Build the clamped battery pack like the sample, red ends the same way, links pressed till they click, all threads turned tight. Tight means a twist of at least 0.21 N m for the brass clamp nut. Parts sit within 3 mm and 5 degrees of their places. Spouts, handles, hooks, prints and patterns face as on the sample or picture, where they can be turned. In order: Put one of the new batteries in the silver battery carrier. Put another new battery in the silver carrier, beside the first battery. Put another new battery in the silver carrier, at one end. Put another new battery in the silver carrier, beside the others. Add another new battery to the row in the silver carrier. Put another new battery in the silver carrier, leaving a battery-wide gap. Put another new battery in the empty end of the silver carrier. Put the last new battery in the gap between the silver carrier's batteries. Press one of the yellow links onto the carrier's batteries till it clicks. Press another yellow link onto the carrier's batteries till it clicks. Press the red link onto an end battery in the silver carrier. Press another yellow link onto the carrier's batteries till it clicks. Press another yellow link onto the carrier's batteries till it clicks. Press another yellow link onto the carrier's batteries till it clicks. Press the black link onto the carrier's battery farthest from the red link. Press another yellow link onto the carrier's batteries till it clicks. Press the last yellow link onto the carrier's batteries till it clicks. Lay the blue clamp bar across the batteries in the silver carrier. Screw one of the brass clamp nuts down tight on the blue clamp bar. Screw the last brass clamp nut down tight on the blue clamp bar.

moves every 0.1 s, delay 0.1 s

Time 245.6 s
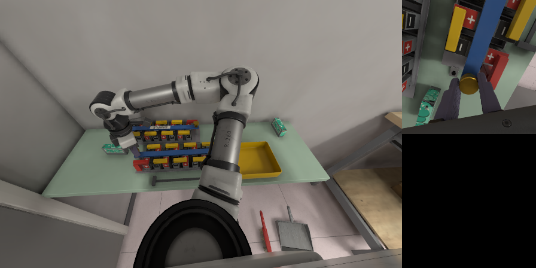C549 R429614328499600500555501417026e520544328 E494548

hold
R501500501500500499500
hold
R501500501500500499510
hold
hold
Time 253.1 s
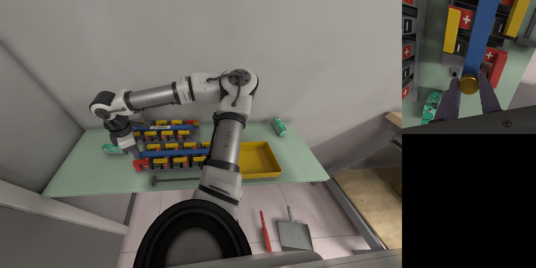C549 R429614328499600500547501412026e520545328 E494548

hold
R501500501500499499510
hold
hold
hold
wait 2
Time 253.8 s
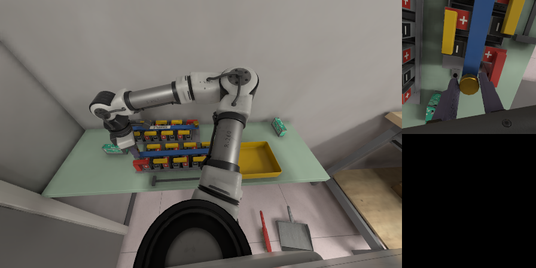C549 R430614328499600500544501410036e520544328 E494548

R500500500500498499500
R500500500500492499500
R500500500500482500500
R500500499499467500500
R500501499499454500500e502518506
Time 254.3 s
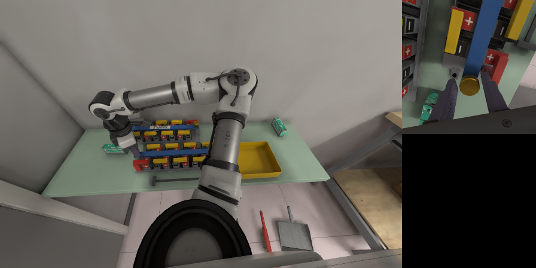C549 R430614328500600500556500417036e519545328 E494548

R499501500500447500500
R499500500500445501500
R500500500499444500500
R501500500500444500500
R500500500500444500500e500517504
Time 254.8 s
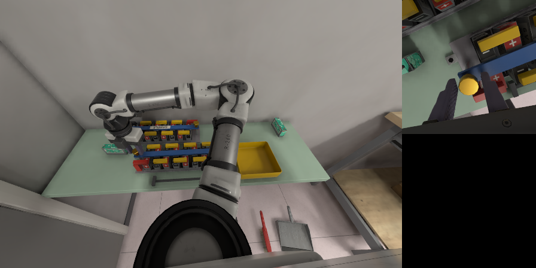C549 R430614328500600500600500496036e520554331 E494548

R500500500500444500500
R499500500499444500500
R500500500499444500500
R500500500500444500500
R500500500500444500500
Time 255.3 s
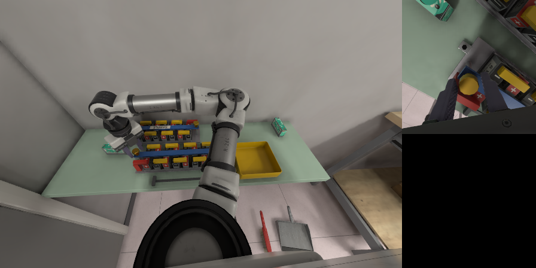C549 R430614328500600500554500584036e519561333 E494548

R500500500499444500500e500513502
R500500500499444500500
R500501500499444500500
R499500500500443500500
R499500500500443501500
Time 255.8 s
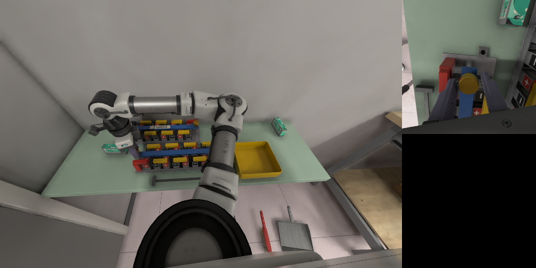C549 R430614328500600500455500589036e519566334 E494548

R500500500499444500500
R501500500499444500500e502494499
R500500500499445500500
R500500500500450500500
R500500500500457500500
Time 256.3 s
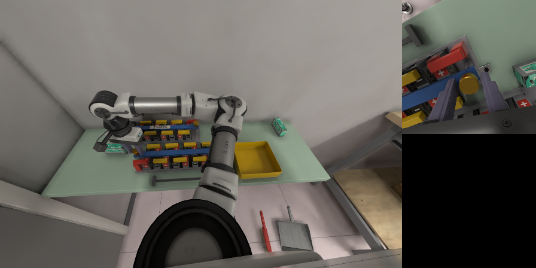C549 R430614328500600500400500506036e519567334 E494548

R500500500500469500500
R500500499500480500464
R500500500500491500500
hold
R500500500500500500500
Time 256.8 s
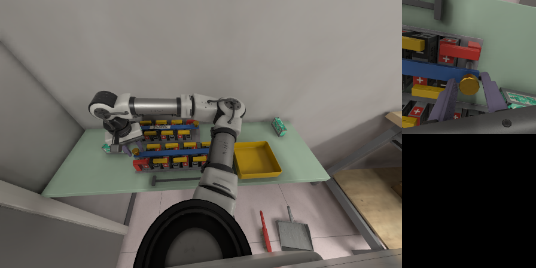C549 R430614328500600500410500457036e519569334 E494548

hold
hold
hold
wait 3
R500500500500508500500
R500500500500519500500
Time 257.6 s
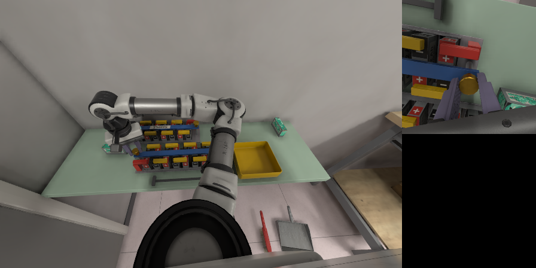C549 R430614328500600500410500457026e519569334 E494548

R500500500500534500500
R500500500500547500500
R500501500500553500500
R500501500501556500500
R500501500501557499500
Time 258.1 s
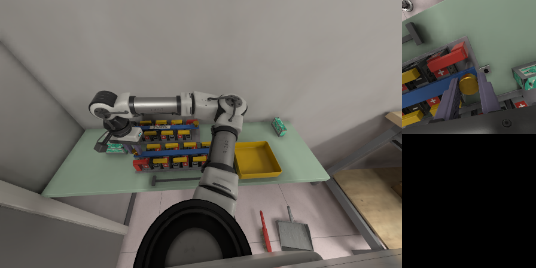C549 R430614328500600500402500522026e519566333 E494548

R500501500500556499500
R500501500500556500500e501490498
R501501500500557500500
R501501500501557499500
R500501500501557499500
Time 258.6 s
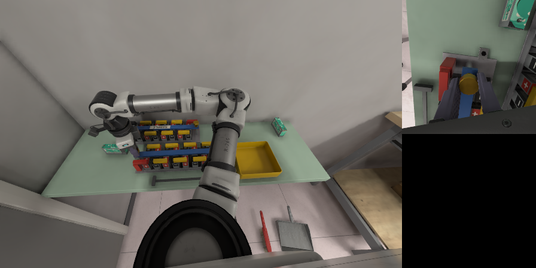C549 R430614328499600500470500595026e520560332 E494548

R500501501500556500500e500490498
R501501501501556500500
R501501501501557500500
R501501501501556499500
R501500501501551499500
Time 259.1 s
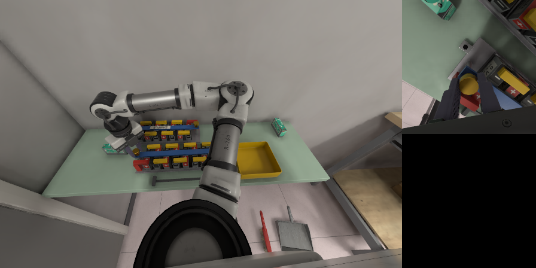C549 R430614328499600500568501574026e520553331 E494548

R501500501501544499500
R501500501501534499500
R501500501501527499500
R501500501501523499500
R501500501501522499500e499497499
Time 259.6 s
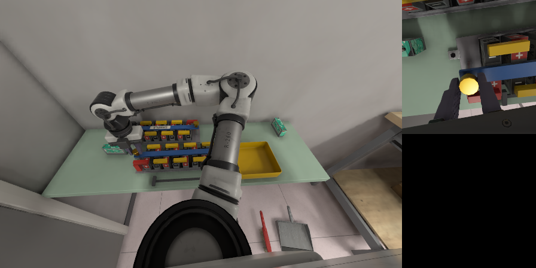C549 R430614328499600500600501508026e520547329 E494548

R501500501500522499500e500509503
R501500501500522499500e500509503
R501500501501522499500
R501500501501522499500
R501500501500522499500
